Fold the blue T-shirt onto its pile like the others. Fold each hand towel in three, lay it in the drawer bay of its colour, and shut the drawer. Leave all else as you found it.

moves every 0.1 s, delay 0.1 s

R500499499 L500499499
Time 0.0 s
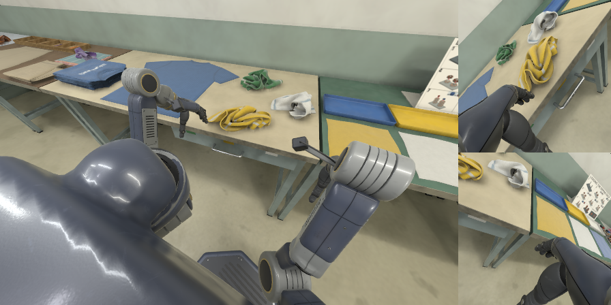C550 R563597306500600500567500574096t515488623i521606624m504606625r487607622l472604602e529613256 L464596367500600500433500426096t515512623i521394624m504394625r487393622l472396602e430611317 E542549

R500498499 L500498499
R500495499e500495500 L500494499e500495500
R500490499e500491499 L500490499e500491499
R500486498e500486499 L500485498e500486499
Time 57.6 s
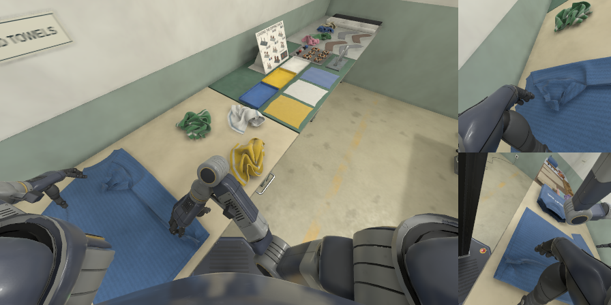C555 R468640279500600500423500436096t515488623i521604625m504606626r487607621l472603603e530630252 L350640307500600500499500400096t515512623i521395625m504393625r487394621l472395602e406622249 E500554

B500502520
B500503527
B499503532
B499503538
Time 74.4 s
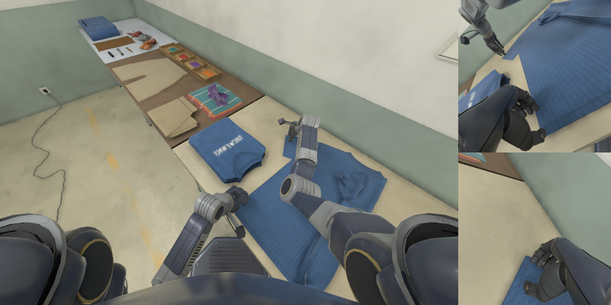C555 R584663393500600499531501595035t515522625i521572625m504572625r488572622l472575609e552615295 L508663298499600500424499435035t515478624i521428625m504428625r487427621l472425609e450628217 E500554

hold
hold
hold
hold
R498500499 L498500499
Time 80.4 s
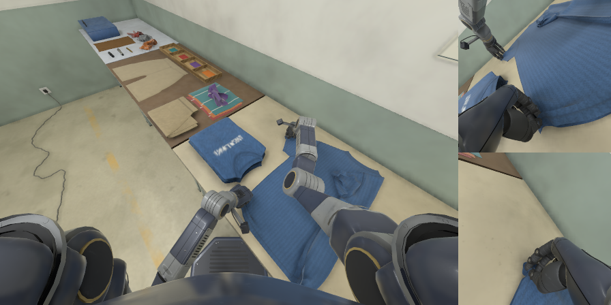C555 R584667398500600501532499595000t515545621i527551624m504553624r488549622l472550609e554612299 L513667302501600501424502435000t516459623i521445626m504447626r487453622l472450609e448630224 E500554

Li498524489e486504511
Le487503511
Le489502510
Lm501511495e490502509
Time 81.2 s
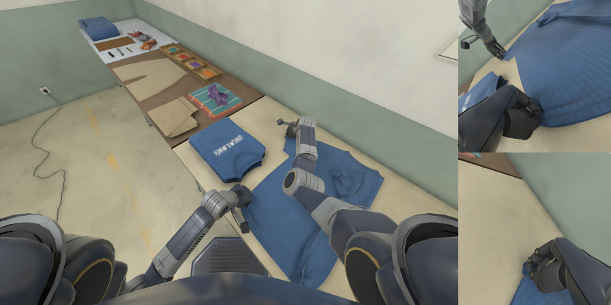C555 R584667398500600501532499595000t515545621i527551624m504553624r488549622l472550609e554612299 L513667302501600501424502435000t515454622i523445626m503455622r487453622l472451609e440632230 E500554

hold
Li497526488m501505497e494501507
Lt505471483
Le495500506
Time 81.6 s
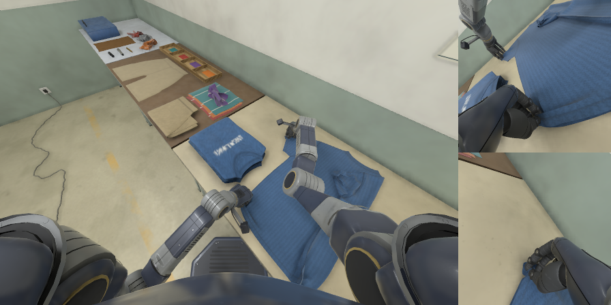C555 R584667398500600501532499595000t515545621i527551624m504553625r488549622l472550609e554611299 L513667302501600501424502435000t515454622i522445627m503455622r487453621l472451609e438632232 E500554

Lm502505498
Le495500506
R500501497 L499503499500500502500
R500495497500500501500 L500500499
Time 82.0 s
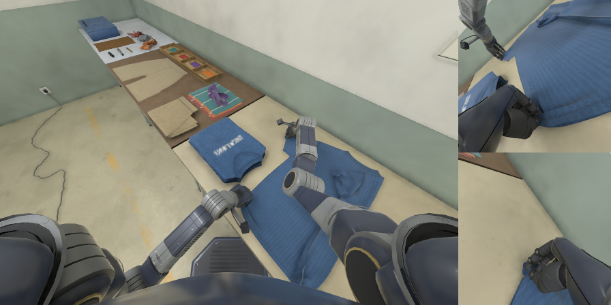C555 R584667398500600501532499595000t515545621i527551624m504554625r488549622l472550609e554612299 L513667302501600501424502435000t515454622i522445627m505455623r487453621l472451609e435632235 E500554

R502485496502500502500 L500496497501500503500
R504473493503500503500i492485493 L502491495503500504500m500506496
R506468489504500504500t504527485r500499500 L504486494504500504500
R508469487504500504500m501489495 L504486493504500505500
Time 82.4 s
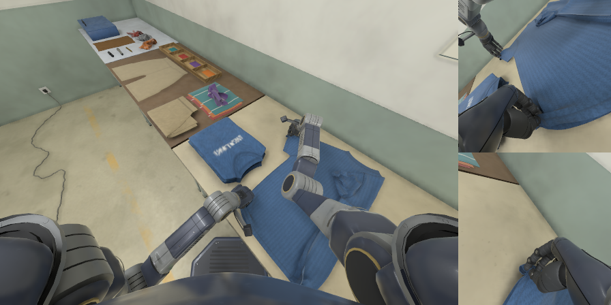C555 R585659395496600504532497595000t515546621i528551624m504554625r488549622l472550609e553614296 L513664300496600504424500435000t515454622i522445627m506454624r487453621l472451609e435632235 E500554

R512471486504500504500l500499500 L505486492505501505500
R514474484505500505500t504527485 L506488491505500504500
R516476482505500505500 L507489489504500504500
R516478480505500504500 L508490488505500504500
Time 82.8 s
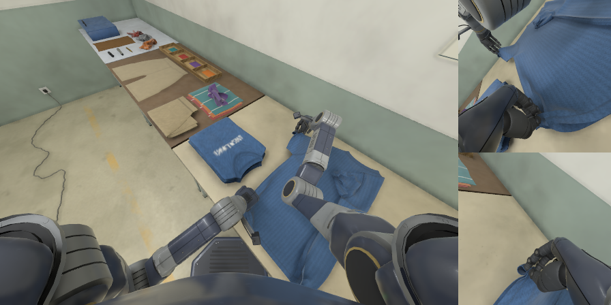C555 R591647389490599512532492594000t515546621i528551624m505554625r488548622l472550609e553617293 L515659297489599511424499435000t515454622i522445627m507454624r487453621l472451609e436633238 E500554

R517479479505499504500i491485493m500488494 L509491488505500504500
R519481477504499504500t504527484r500499500 L509492488505500504500
R521483476505500505500 L509493488504500504500
R521486475505500505500 L509494487504501504500
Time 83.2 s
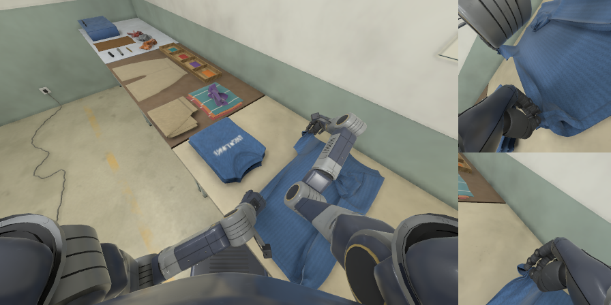C555 R599638380484597519532487594000t515547621i528550625m503554625r487547622l472549609e556619289 L519655293483597519424499435000t516454622i522445627m507454624r487453621l472451609e439633242 E500554

R521489475505500504500t505528484i491485492 L509495487505501504500
R521489475505500504500 L508495486505500504500
R521491474505500505500 L509496486505500504500
R522493474505500505500i492484492 L510497486505500504500
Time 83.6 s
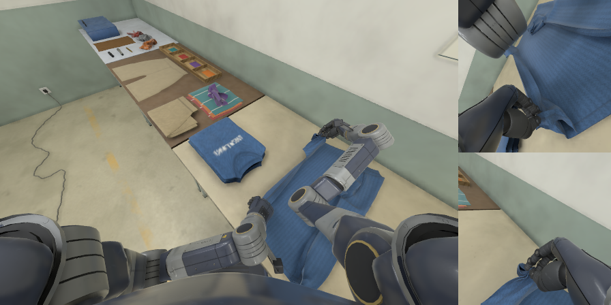C555 R608633370477594527533482593000t515547621i527551625m503554625r488547622l472549609e559621286 L523652287477594526424499436000t516454622i522445627m507454624r487453621l472451609e442634246 E500554

R522496474505500504500 L510498487505500504500
R522498473505500504500i494483492 L510499487505500505500
R521500473505500505500i496481491 L510501486505500505500
R521502474505500505500 L510502485505500504500e515498503
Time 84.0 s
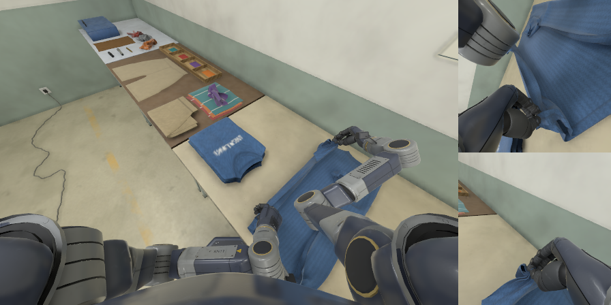C555 R618632358471590534535477591000t512547621i521552625m503555626r488547622l472549609e563622284 L528652282471590533424499435000t516454622i522445627m507454624r487453621l472451609e448633250 E500554

R521504474505500505500 L510502486505500504500e516498501
R520504473505500505500 L510502487505500504500
R520505473506500505500 L510503487505500505500
R520508473506500505500 L510504487505500505500
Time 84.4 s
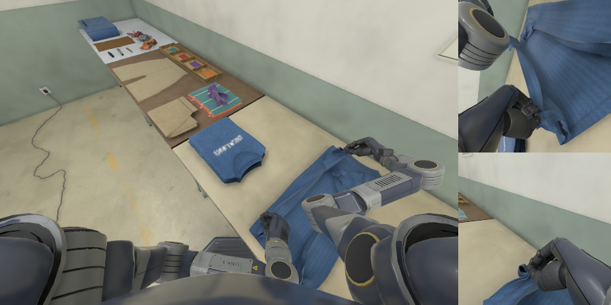C555 R627634347464584541537473589000t513547621i523552625m503555626r488547622l472549609e568622282 L532653277465585540424499435000t516454622i522445627m507454624r487453621l472451609e455633252 E500554

R520512474506500505500 L509505487506500505500
R519514475506500505500 L508506487506501505500
R518516476506500505500 L508508488506500505500
R517519477507500506500 L507509488506500505500
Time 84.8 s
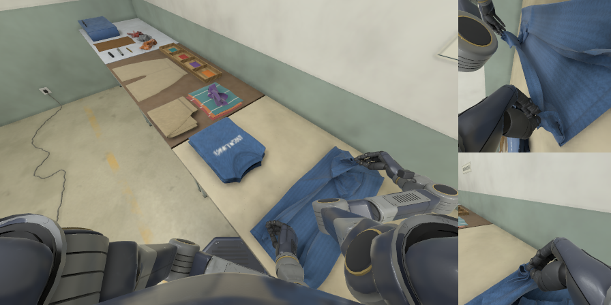C555 R636640336458577549539467586000t513547621i523552625m503555626r488547622l472549609e574621279 L536655272459578547423499436000t516454622i522445627m507454624r487453621l472451609e463631253 E500554

R516521479508500506500 L507510489507500506500
R515524481508500506500 L506511490507500506500
R513527484508500507500 L505513491507501506500
R510529487508500507500 L505515493508501507500
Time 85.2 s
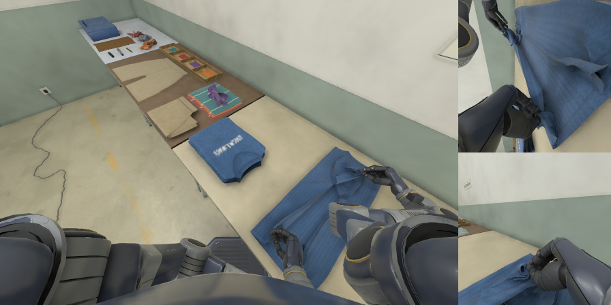C555 R643650328450565557543461582000t512547621i523552625m503555626r488547622l472549609e583619275 L539660268452568555424499435000t516454622i522444627m507454624r487453621l472451609e470629252 E500554

R506528491507501507500 L503514495508500506500
R502522494506501505500 L501511496506500505500
R500514497504500503500 L500507498503500503500
hold
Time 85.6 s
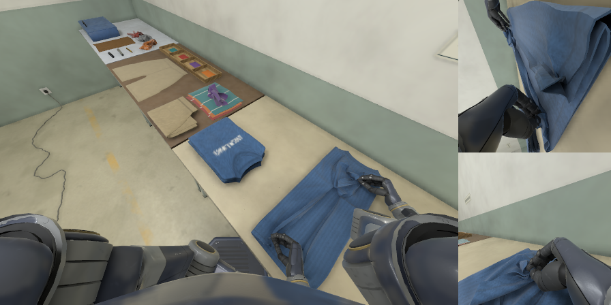C555 R645661325445554564547457577000t512547621i523552625m503555626r488547622l472549609e594614269 L540665266447557562423499436000t516454622i522444627m507454624r487453621l472451609e476627250 E500554

hold
L498500499
hold
hold
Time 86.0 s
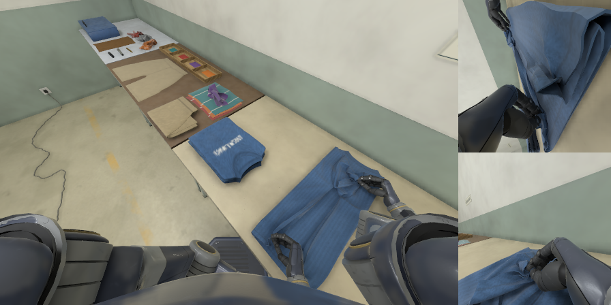C555 R646661325445554564547457577000t512547621i523552625m503555626r488547622l472549609e596613267 L540665266447557562424499436000t516454622i522444627m507454624r487453621l472451609e476626250 E500554

hold
hold
R498498499
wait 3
R497498492 L498497497
R496498485 L497495495
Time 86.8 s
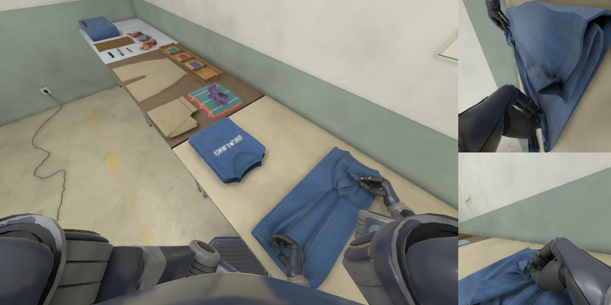C555 R645661325445554564547457577000t512547621i523552625m503555626r488547622l472549609e596613267 L540665266447557562424499436000t516454622i522444627m507454624r487453621l472451609e476626250 E500554

R494499484 L497494495
R494498485 L498494495
R496498491
hold
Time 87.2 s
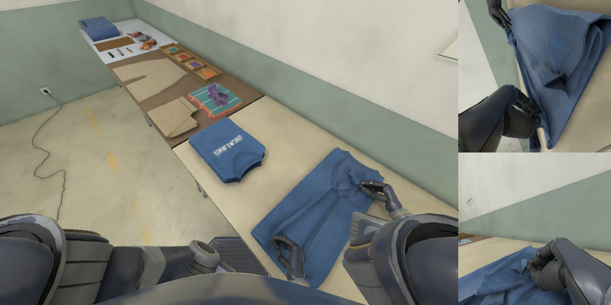C555 R644661319445554564547457577000t512547621i523552625m503555626r488547622l472549609e592616266 L540663265447557562423499436000t516454622i522444627m507454624r487453621l472451609e476627250 E500554

R499499499
hold
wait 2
Rt507526485 Lt504472484i497524489m498506496l500499500
Rt505514492i498491495m501495496r499508501l498507501 Lt502484492i498514494m498499498r499493501l498493501
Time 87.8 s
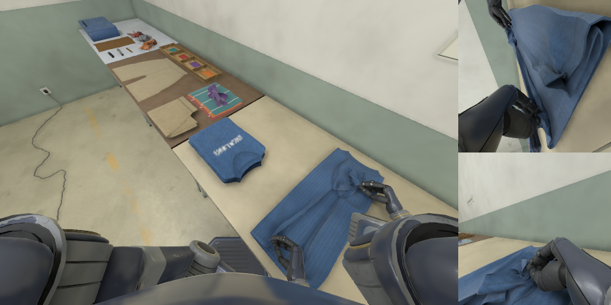C555 R644661318445554564547457577000t512547621i523552625m503555626r488547622l472549609e592617266 L540663264447557562424499436000t516454622i522444627m507454624r487453621l472451609e476626250 E500554

Rt503489501i499511500m501511499r499520501l498520502 Lt501508500i499496498m499484502r499483501l498483502
Rt503471503i499525501m501517500r500530501l499525500 Lt500526503i499484499m499475504r500473502l500477500
Rt503467504i499522500m501515499r500519500l502521499 Lt500531503i498483499m499475502r500483500
Rt501478502i499515500m500513500r501509498 Li499483499m500485500r501492498
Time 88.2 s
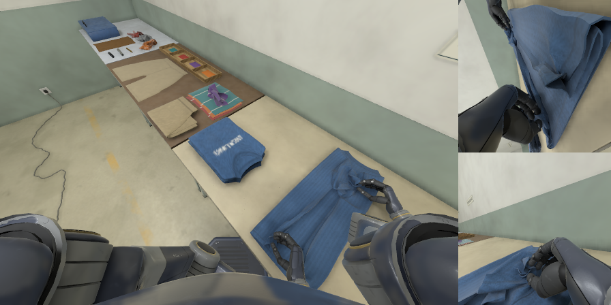C555 R644661318445553564547457577025t515529624i522569626m504569626r487572623l470572611e592617266 L540663264447557562424499436020t515469624i521434626m504435626r487431623l471431610e476626249 E500554

Rt500492500r501504499l502506499 Lt500508500i500494499r501496498l501494499
Rt500499500i500502500 Li500499500m500498500
Rm500501500r500502500 Lt500499500r500497500
Li500501500l500499500
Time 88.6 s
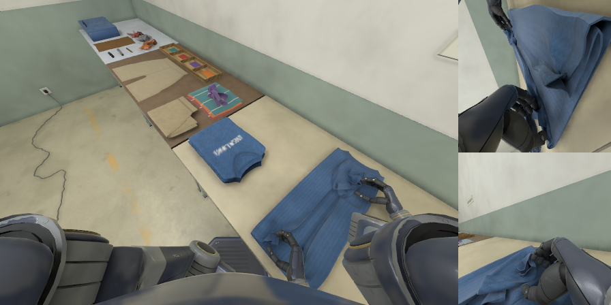C555 R644661318445553564547457577048t515515624i521578625m504578625r488578622l473580609e592616266 L540663264447557562424499436043t515482624i521424626m504425625r488425621l472423609e476626250 E500554

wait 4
R504495494 L502496495
R510491488 L507491490
R516486481 L511486486
R517482476499500499500 L511482485
